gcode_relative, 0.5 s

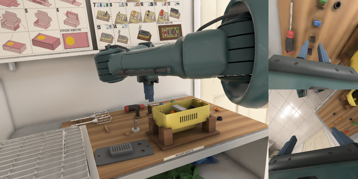R 416 -27 1236, 0 0 -100, 0 100 0, 110. L 500 432 972, -1 0 -100, -87 -50 1, 29. Base. Camera -270 352 1213, 95 18 -25, 16 -98 -9

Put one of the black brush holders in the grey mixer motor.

T2 G91 G1 X0.7 Y0.4 Z-20.9 A0.0 B0.0 C0.5 S29.2
